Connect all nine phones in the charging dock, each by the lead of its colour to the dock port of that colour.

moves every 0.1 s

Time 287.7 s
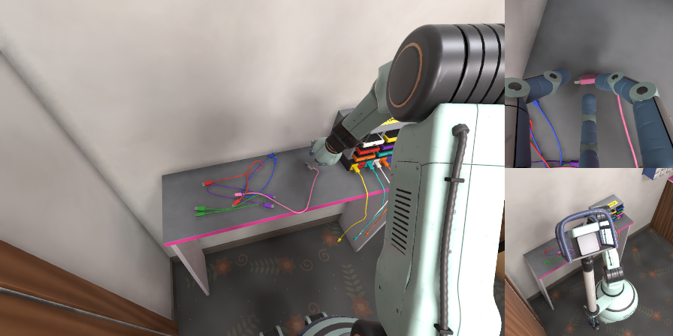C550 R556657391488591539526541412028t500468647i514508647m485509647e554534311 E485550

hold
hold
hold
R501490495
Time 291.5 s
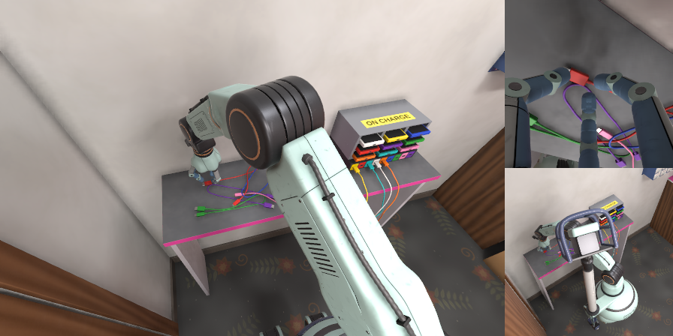C550 R460660375498599510597500526026t500468647i513507647m487508647e506550312 E485550

R500509499500496500500
R500509499
R500507499
R500505500
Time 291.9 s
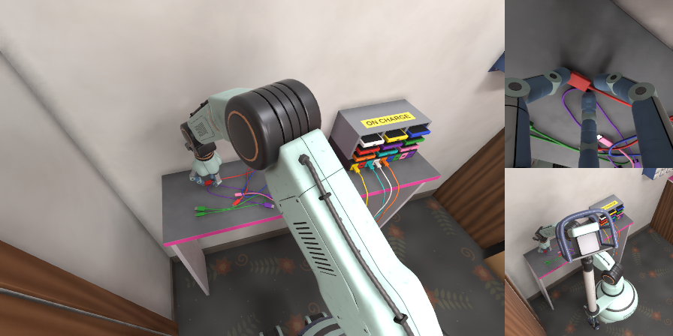C550 R460664375497599510596499529026t500468647i513507647m487508647e505552312 E485550

R500504500
Rt500500499
R500504500t500500498
hold
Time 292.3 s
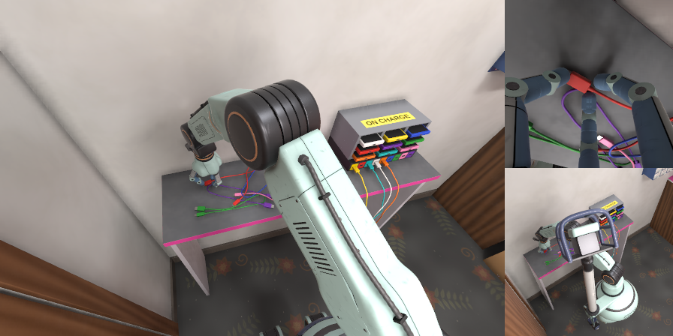C550 R460664375497599510596500529025t500468646i513507647m488508646e505552313 E485550

Rt500501499
R499503501t500501500
Rt500502502
hold
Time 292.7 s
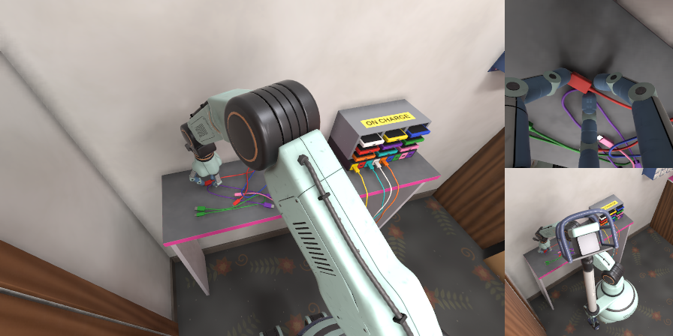C550 R460664375498599510596499529025t500469646i513507647m488508646e505552313 E485550

Rt500502503
R500504501
Rt500499500
Rt500498498
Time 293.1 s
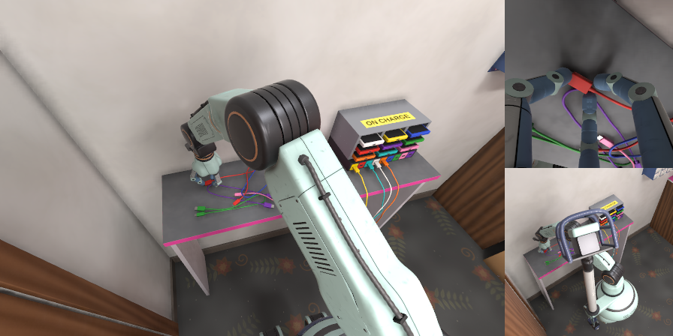C550 R460664375497599510596500529025t500469648i513507647m487508646e505552313 E485550

Rt500496497
Rt500496497
R499504501
R499504501500500500500t500499500
